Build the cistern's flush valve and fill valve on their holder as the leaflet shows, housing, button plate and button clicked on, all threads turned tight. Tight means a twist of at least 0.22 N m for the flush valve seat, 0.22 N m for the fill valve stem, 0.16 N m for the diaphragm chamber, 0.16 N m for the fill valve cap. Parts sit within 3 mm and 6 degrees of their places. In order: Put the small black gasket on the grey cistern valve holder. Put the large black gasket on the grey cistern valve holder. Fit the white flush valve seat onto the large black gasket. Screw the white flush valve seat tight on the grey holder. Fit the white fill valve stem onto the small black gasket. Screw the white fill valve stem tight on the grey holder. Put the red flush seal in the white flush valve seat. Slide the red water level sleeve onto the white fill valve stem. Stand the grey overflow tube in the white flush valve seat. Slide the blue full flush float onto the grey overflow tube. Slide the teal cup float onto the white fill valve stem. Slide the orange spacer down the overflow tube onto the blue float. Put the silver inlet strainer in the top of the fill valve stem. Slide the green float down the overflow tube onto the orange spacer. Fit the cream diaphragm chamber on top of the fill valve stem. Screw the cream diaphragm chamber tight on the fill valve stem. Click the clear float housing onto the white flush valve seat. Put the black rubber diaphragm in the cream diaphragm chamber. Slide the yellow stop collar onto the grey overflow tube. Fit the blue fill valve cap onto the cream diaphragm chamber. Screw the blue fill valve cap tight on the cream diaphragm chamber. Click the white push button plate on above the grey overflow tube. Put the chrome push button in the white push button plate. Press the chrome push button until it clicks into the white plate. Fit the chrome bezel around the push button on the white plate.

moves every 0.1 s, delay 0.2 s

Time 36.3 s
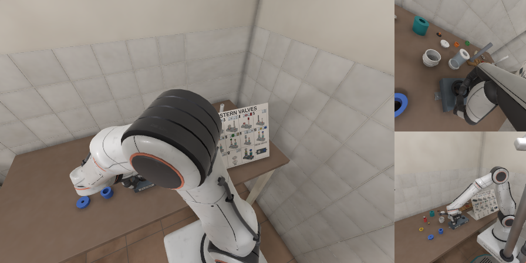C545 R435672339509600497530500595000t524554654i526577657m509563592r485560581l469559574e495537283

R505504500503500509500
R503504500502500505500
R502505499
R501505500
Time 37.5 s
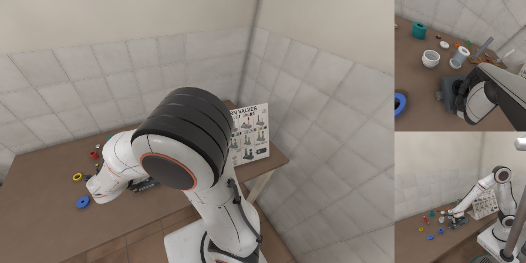C545 R435676339495600502530500595000t524553654i526576657m509563592r485560581l469559574e498536282

hold
Ri500497499
Rt500502500i500499500
R501499500t500499500i500501500
hold
Rt500497500i500502500
Rt500497500i499504500m500500501r500500501l500500501
Rt500494500i499508500m500501505r500499502l501497504
Rt500496500i499507500m500500506r501496505l500498504
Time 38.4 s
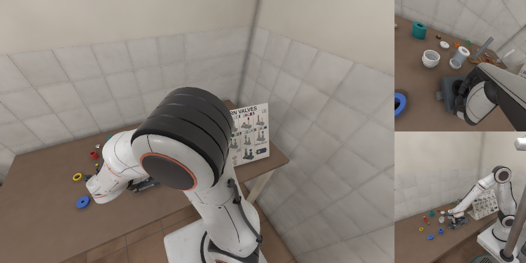C545 R435676339495600502530500595000t524551654i526578657m509563592r485560581l469559574e498536282

Rt500498500m500500506r500498508
Rl501498504
R502497500m499500503r500501505l502498504
R502490500m499500503r500500503l501499504
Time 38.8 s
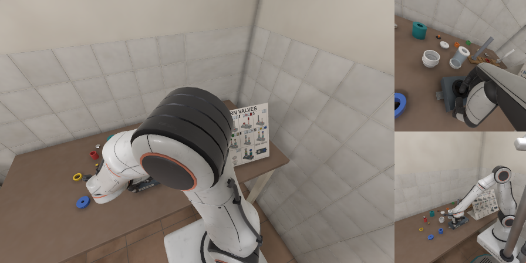C545 R435676339495600502530500595006t524547654i525586657m509563599r486556589l469557579e498536282

R501483500500498500500m500500503r500500503
R501482500500485500500m500500503l500500502
R501484500500472500500m500500503l500501502
R502487500500471500500
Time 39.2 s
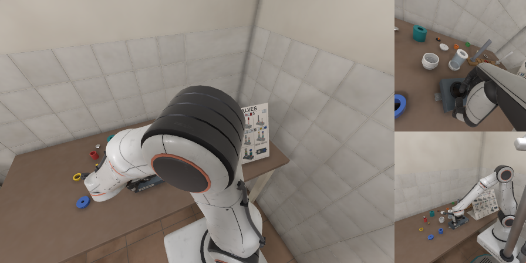C545 R435671339495600502526499596006t524547654i525586657m509562602r486557593l470555583e502535281

R501491500500477501500m500500502
R501495500500487501500
hold
hold
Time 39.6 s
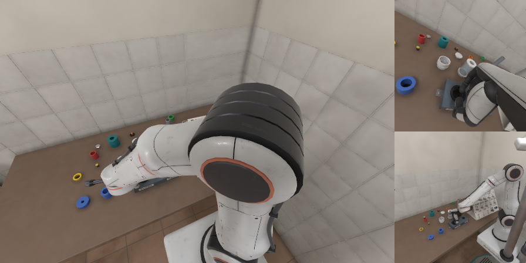C545 R435667339495600500488500599006t524547654i525586657m509562605r486557594l469556585e514532278

hold
R501500500500500500500t500499502i499502503
Rt500490511i497514514
Rt499469522i495537521
Rt501452519i496550514
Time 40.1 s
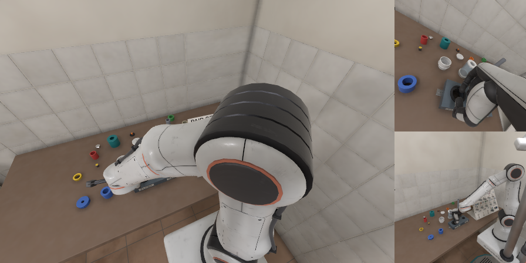C545 R436667339495600500487499599006t524547655i525587658m509562605r486557594l469556585e516532277

Rt498452507i500541503
hold
Rt498487497i502508498
hold
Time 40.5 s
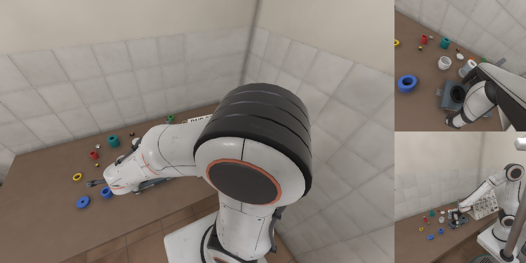C545 R436667339495600500487500599083t524498678i520641678m509562605r486557594l469556585e516532277

hold
hold
hold
R501492500
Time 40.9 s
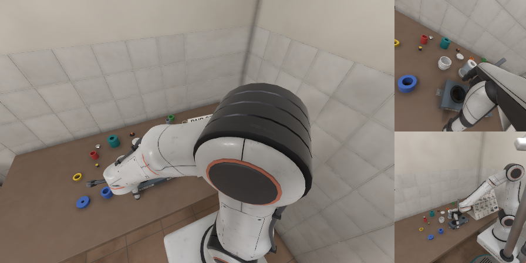C545 R436667339495600500487499599099t522485675i522649676m509562605r486557594l469556585e516532277

R500484501t500509502i500490502
R496478505500498500500t500515502i500485502
R491478509500497499500t499516501i499484501
R483481516500496499500t499512500i499488500
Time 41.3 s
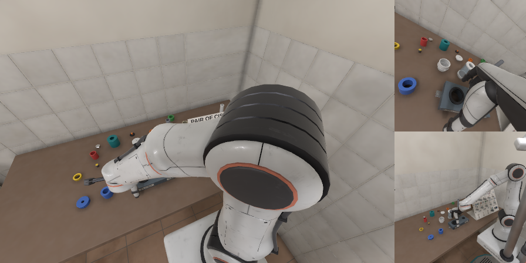C545 R435663340495600500487499599091t522490676i522642678m509562605r486557594l469556585e518531276

R477485521500495499500t500511500i500488500
R475490524500494499500t500513500i500488500
R475493524500494499500t500512500i500488500
R474495524500494500500t500510500i500490500
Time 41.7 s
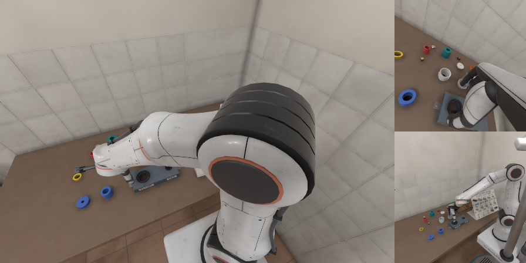C545 R427655347497600499480500598063t521508677i521623678m509562605r486557594l469556585e517532277

R474497524501494500500t500508500i500495500
R474500524501494500500t500502500i500497500
R476503523501494500500t500502500
R478505521501495500500i500496500m500500499r500500499l501500499
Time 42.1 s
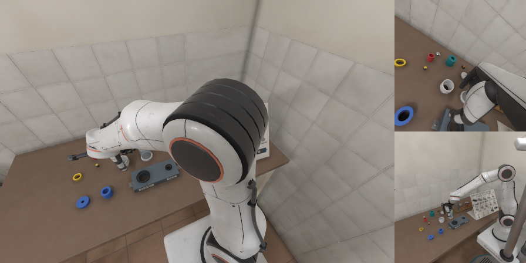C545 R415654357499600499471501596045t521521677i521612678m509562605r486557594l469556585e507534283

R481507518501496500500i500499500m500499500r500501500l501500500
R486510513501496501500t500501500r500501500
R491513509501497501500m500500501r500500501
R497513504
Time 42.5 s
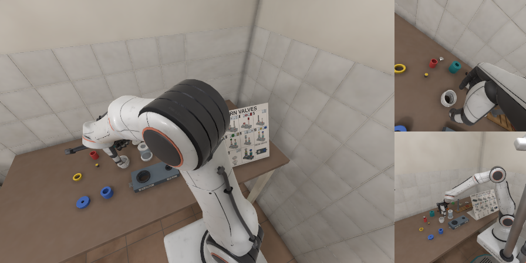C545 R406657366501600498464502593043t521522677i521610678m509562605r486557594l470556585e498538290

R500512500501499501500
R502507498
Rr500500499
hold
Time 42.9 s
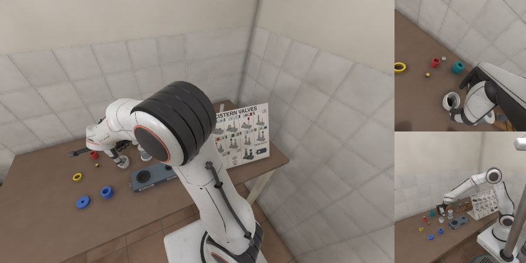C545 R404663367500600499461501592043t521522677i521610678m509562606r486557594l470556585e493540293

R501498500
R501500500
R501507500
R501514499501501501500
R501516499
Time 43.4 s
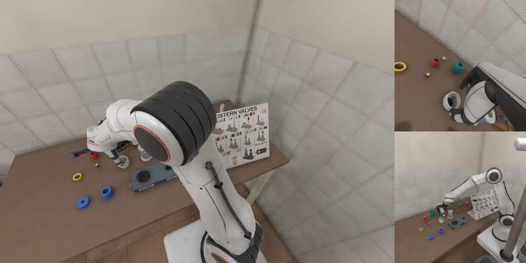C545 R404663367500600499461501592043t521522677i521610678m509562606r486557594l470556585e493540294

R501514499t500504500i500497500
R502510500t500506500i500495500
R502507500t500506500i500495500
R501503499t500505500i500494500
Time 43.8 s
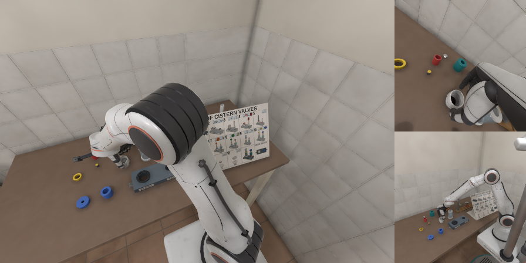C545 R404669367499600500462500592041t521523677i521610678m509562606r486557594l470556585e490542295

Rt500505500i500495500
Rt500505500i500494500
Rt500503499i500497499m500500499l500500499
Rt501507498i501492498m500500496r500500497l500500497
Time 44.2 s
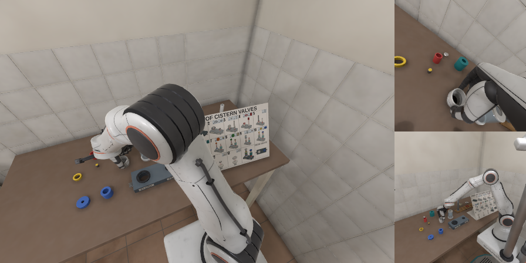C545 R404672367499600500462499592032t521530677i521604678m509562606r486557594l470556585e489542296

Rt501512498i501488498m500499495r500500496l500500496
Ri501488498m500500495r500500496l501501496
Rt500513498i501488498m500500495r500500496l501501496
Rm500500496r500500496l501501497
Rm500500496r500501496l500501497
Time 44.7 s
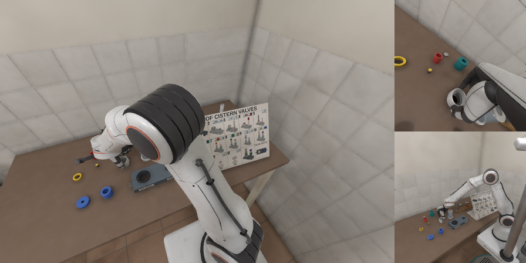C545 R404672367499600500462499592030t522531677i521602678m509561601r486557590l470556581e489542296

Rt501512498i502487498m500500496r500501496l500501497
Rm500500496r500501496l500501497
Rm500500496r499501496l500501497
hold
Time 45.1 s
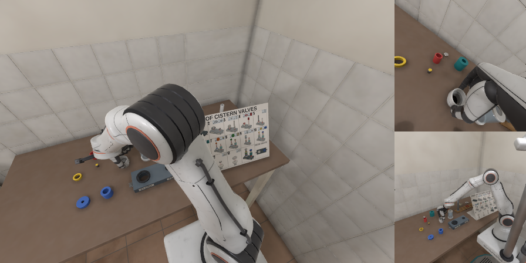C545 R404671367499600500462499592030t521531677i521602678m509562595r486558585l470558576e489542296

R502489499m500501497r499502498l500501498
R503473498500499500500
R513461492500497500500m500502498r500502499
R529458481500496500500
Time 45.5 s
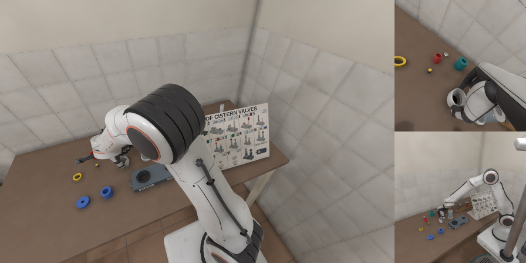C545 R404670367499600500462499593030t521531677i522602678m509562591r486559581l469559573e490542295

R543466472500494500500
R551477466500493500500
R552492465499493499500
R549504467499493499500
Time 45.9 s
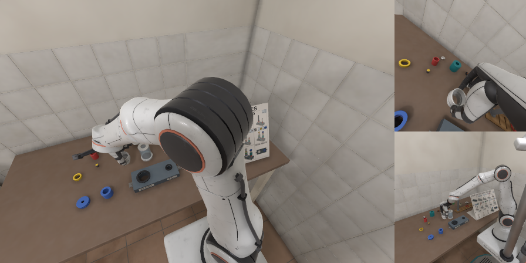C545 R414654360498600501456498590031t521531677i522602678m509564589r486560580l469560573e507534285

R538514475498494499500
R521522486498496499500
R508521494
R503512498
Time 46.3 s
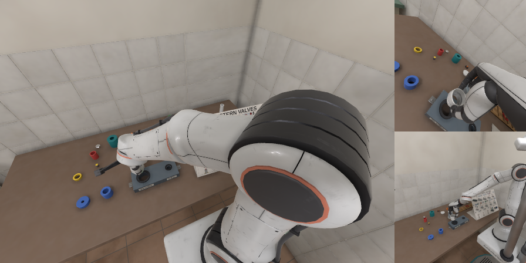C545 R434654347498600502447497585031t521531677i522602678m509564589r486560580l469560573e525531273

R501502499
hold
hold
hold
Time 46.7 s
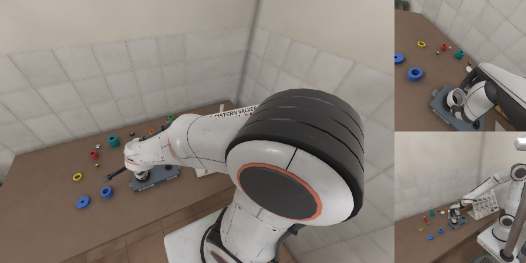C545 R436660346499600500446499584031t521531677i522602678m509564589r486560580l469560573e524531274

hold
R500500501
hold
hold
hold
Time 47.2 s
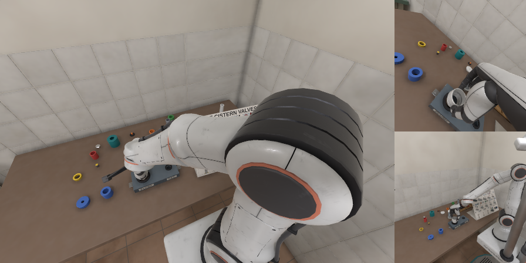C545 R436660346499600500446499584031t521531677i522602678m509564589r486560580l469560573e524531274

R501501500
R501503500
R502505500501500500500
R502505500
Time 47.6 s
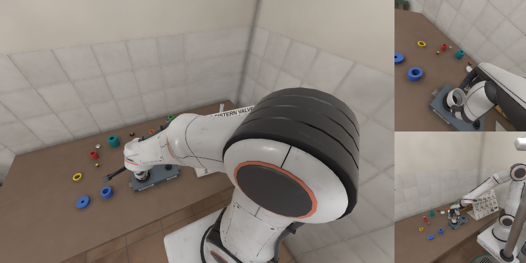C545 R436661346499600500446499584031t521531677i522602678m509564589r486560580l469560573e524531274

R501505500
R501505500
hold
R501502499
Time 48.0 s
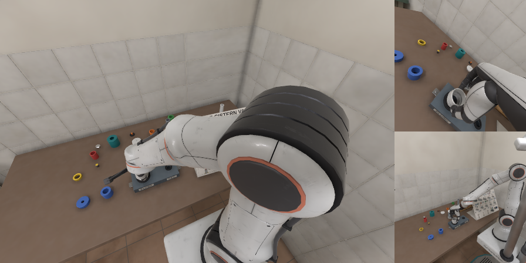C545 R436663346499600501446499584031t521531677i522602678m509564589r486560580l469560573e522531275

R501503500
R501505500
R501505500
R501505499
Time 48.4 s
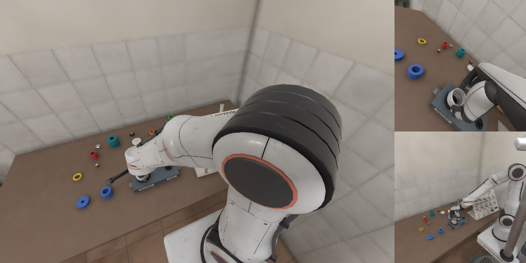C545 R436665346499600501446498584031t521531677i522602678m509564589r486560580l469560573e521531276

R501505500
R501504500
R501499500t503512498i501488498r500501499
hold
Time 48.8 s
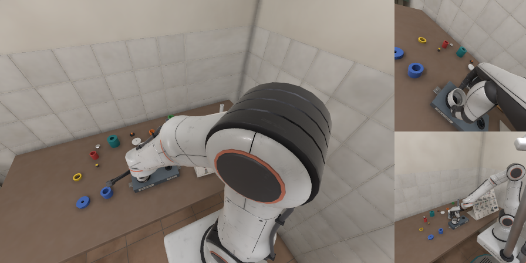C545 R436667346499600501446498584031t521531676i522602678m509564589r486560580l469560573e519531277

hold
hold
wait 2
R501500499500518500500
R501500500500537500500
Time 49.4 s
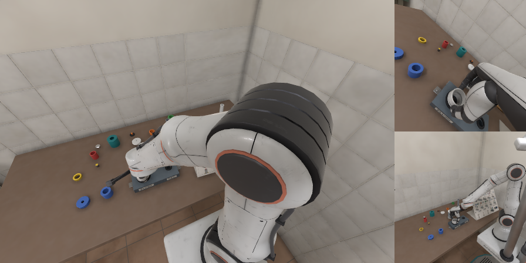C545 R436666346499600501446498584031t522531677i521602678m509564589r486561579l469559572e519531277

R500500499501545500500t501511498i501489498
R500500499500546500500t500510498
R500501500500548499500
R500501500500550499500i501490498
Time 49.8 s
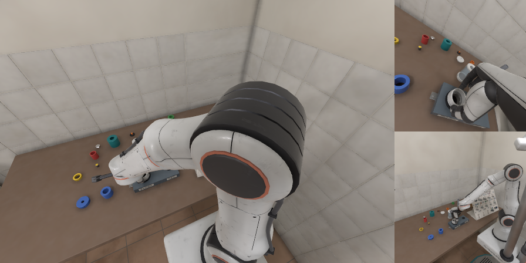C545 R436666346498600502487498599031t523531676i521602678m509564589r486561579l469559572e513532279

R500500499500552499500
R500501499499553499500
R500501499499553499500
R501501500499553499500
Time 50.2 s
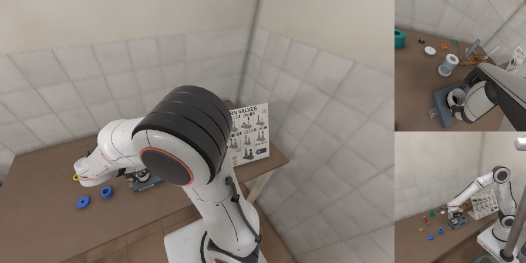C545 R436666346499600503558498582031t522530676i521602678m509564589r486561579l469559572e496537285

R501501500498552500500
R501501499498553500500
R501501499499552500500
R501501499499552501500
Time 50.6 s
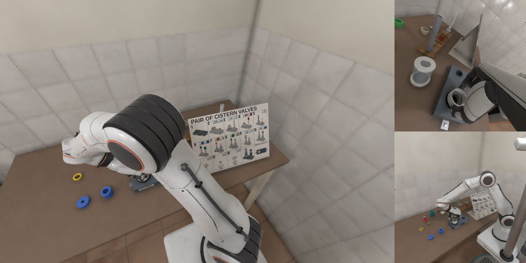C545 R436667345501600502599498516031t522531676i521602678m509564589r486561579l469559572e481547295

R501501499499546501500t500505499i501494499
R501501500499531501500t500501500i500499500
R501501499499506501500t500499500i500501500
R502500499499477502500t500499500i500502500
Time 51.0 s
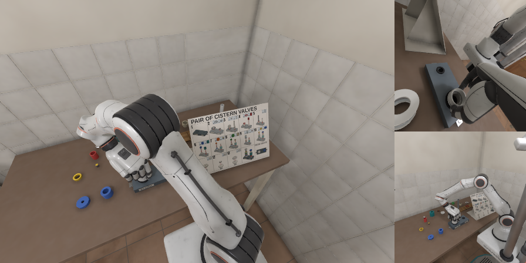C545 R436667345502600501583499445031t522530676i521602678m509564589r486561579l469559572e478553306

R502500499499456502500t500498500i500502500
R501498499500449501500t500498500i500503500
R500498499500449500500t499495500i500504500m500499505r500499502l500499502
R500498500501449500500t499496500m500499508r500497509l501497507
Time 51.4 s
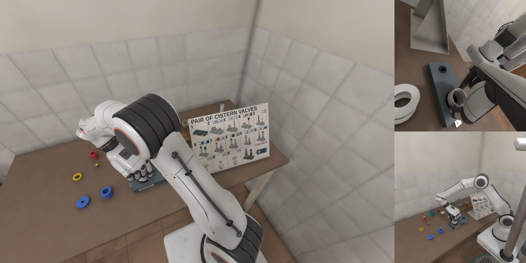C545 R436667345500600500594500466035t523528676i521605678m509564589r486561579l469559572e478552303

R501498500501449500500i500502500m500499508r500499507l500498505
R501497499501448500500m500500509r500499503l501498507
R500497499501449500500m500499508r500500503l501499506
R500498499501450500500m500499506l501498504
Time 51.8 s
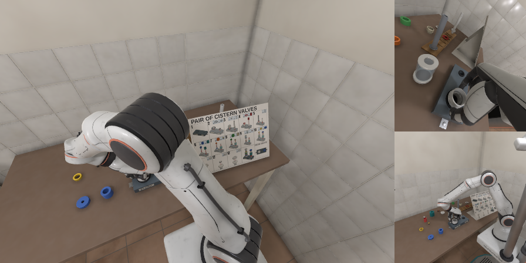C545 R436667345500600499591500541040t522524676i521608678m509563596r486559587l469557578e485544292

R501498499501450500500r500500503l500500502
R501498500500450501500r500500503l500500501
R501498500500451501500t500505500i500495500m500500501r500499504
R502498499500451501500l501500501
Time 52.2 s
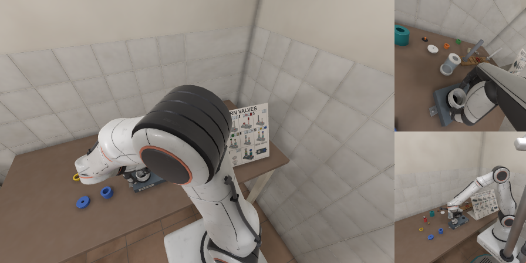C545 R436667346501600500537500593040t522524676i521609678m509561605r486558590l470555583e500535283

R502498498501459501500t500505500i500495500
R502498499501477502500t500504500i500495500
Rt500504500i500499500
Rt499500500i500498500
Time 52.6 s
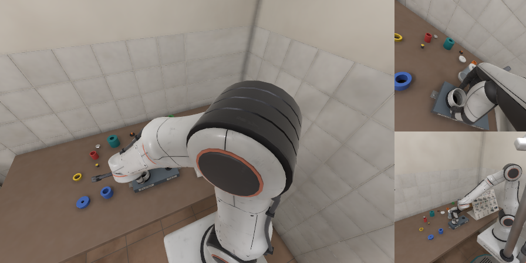C545 R436667346501600500469501595033t522528676i521604678m509561605r486557594l470555585e515532279

Rt500503500i501494499m500500499r500500499l500500499
R500499500500506500500t501507499i501490498m500500495r500500496l500500496
R500499500500524500500t501509498i501489498l501501496
R500499500500540500500m500500495r500500496l501501496
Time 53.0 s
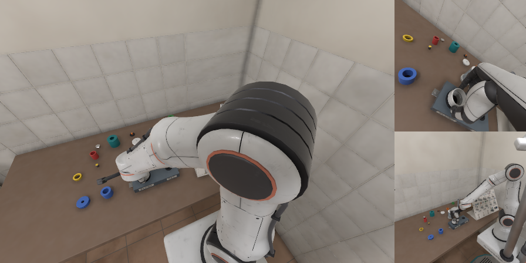C545 R436667346500600500463500593032t521529677i521604678m509561605r486557593l470555585e517532278

R500499500500549500500t501510499m500500495r499500496l501501496
R500499500500552500500r499500496
R501499499500555499500m500500496r500501496l500501497
R501500499499556499500t502510498m500500496r500501496l500501497
